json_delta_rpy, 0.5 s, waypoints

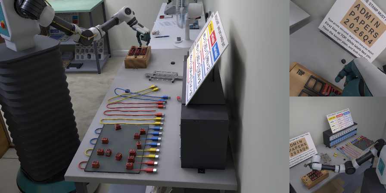R 630 -290 956, -1 2 -100, 57 -82 -3, 14, tips 15 27 124, 16 67 126, 6 44 69, -10 40 63, -21 39 58. Base. Camera -625 -1615 1570, 60 64 -48, 71 -70 -7

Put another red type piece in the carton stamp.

{"arm": {"position": {"x": -73.1, "y": -87.0, "z": 7.4}, "rotation": {"roll": -0.8, "pitch": -0.4, "yaw": -36.6}, "thumb": {"thumb_x": 0.1, "thumb_y": -0.1, "thumb_z": 0.0}, "index": {"index_x": -0.1, "index_y": -0.2, "index_z": -0.1}, "middle": {"middle_x": 0.0, "middle_y": 0.0, "middle_z": 4.0}, "ring": {"ring_x": 0.0, "ring_y": 0.0, "ring_z": 3.6}, "little": {"little_x": -0.1, "little_y": 0.1, "little_z": 1.6}}, "base": {"forward": 0.0, "left": 0.1, "turn_left": 0.0}}
